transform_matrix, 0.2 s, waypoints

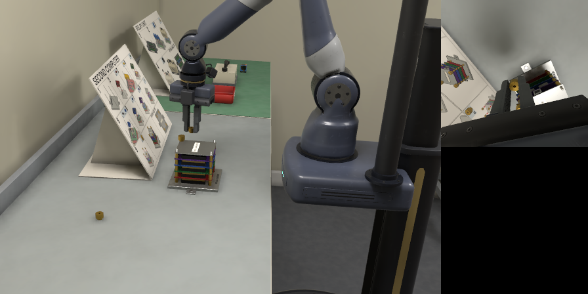R 429 3 111, 0 -1 -100, -97 23 0, 16. Base. Camera 263 1322 605, 6 -92 -38, -100 -8 4
matrix: -0.226 -0.974 0.002 0.429 -0.974 0.226 -0.008 0.003 0.007 -0.004 -1.000 0.111; gripper: 0.016
base: 0.000 0.000 0.000

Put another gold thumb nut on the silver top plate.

matrix: 0.199 -0.980 -0.003 0.413 -0.980 -0.199 -0.003 0.032 0.003 0.004 -1.000 0.137; gripper: 0.012
